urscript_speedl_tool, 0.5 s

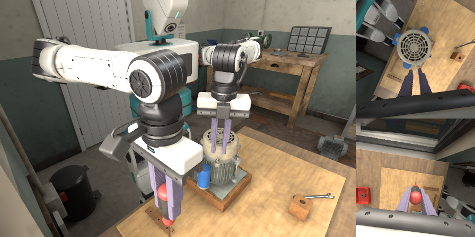R -28 337 255, 0 100 0, -71 0 71, 28. L 110 362 463, 0 100 0, 98 0 -17, 18. Base. Camera 597, -1 49 87, 100 2 0

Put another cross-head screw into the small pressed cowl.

speedl(in_tool([0.000, 0.000, 0.000, 0.00, 0.00, 0.00]), a=5) # right
rq_move(254) # right
speedl(in_tool([0.210, 0.050, -0.032, 0.00, 0.00, -0.46]), a=5) # left
rq_move(220) # left
set_base([0.000, 0.000, 0.000])
